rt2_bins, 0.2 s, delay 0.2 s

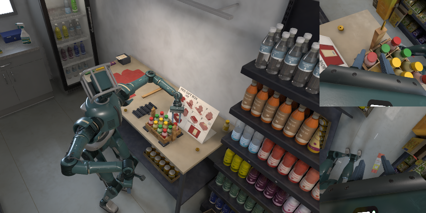R 440 -358 1023, 0 0 -100, 40 -92 0, 48. L 466 317 990, 24 -67 -70, -94 -34 0, 42. Base. Camera 900 -1005 2331, -30 70 -65, 91 42 3

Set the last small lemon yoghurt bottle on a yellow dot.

0 128 128 128 128 128 128 145 149 139 154 128 128 128 158 128 128 128
